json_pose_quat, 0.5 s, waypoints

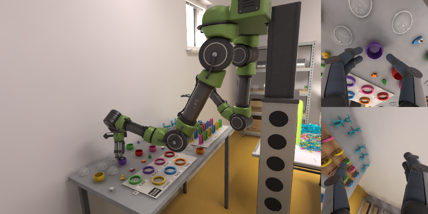R 516 -355 224, 86 -27 -43, 42 -12 90, 126, tips 0 -75 146, 12 74 147, -12 74 147. L 612 263 59, 0 0 -100, 53 -84 0, 54, tips 0 36 146, 12 -35 147, -12 -35 147. Base. Camera -166 953 532, 57 -80 -21, -82 -57 -6
{"right": {"position": [0.516, -0.355, 0.224], "rotation": [0.429, 0.681, 0.504, 0.315], "gripper": 0.126, "thumb": [0.000, -0.075, 0.146], "index": [0.012, 0.074, 0.147], "middle": [-0.012, 0.074, 0.147]}, "left": {"position": [0.612, 0.263, 0.059], "rotation": [0.001, -0.960, -0.278, 0.002], "gripper": 0.054, "thumb": [0.000, 0.036, 0.146], "index": [0.012, -0.035, 0.147], "middle": [-0.012, -0.035, 0.147]}, "base": [0.000, 0.000, 0.000]}

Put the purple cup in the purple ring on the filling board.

{"left": {"position": [0.610, 0.262, 0.036], "gripper": 0.056, "thumb": [0.000, 0.037, 0.146], "index": [0.012, -0.036, 0.147], "middle": [-0.012, -0.036, 0.147]}}
